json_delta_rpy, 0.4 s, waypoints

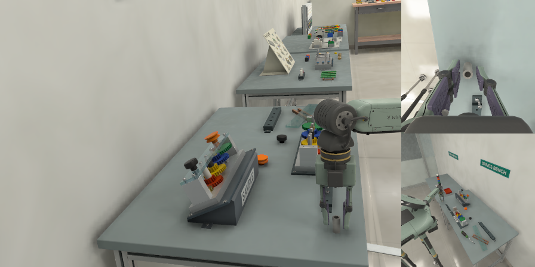R 672 477 39, 0 0 -100, 96 -29 0, 30. Base. Camera 915 1337 568, 5 -95 -32, -99 -2 -11

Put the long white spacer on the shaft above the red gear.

{"arm": {"position": {"x": 0.0, "y": 0.0, "z": -2.0}, "rotation": {"roll": -0.1, "pitch": -0.1, "yaw": 0.5}}, "base": {"forward": -0.4, "left": 0.4, "turn_left": 0.0}}
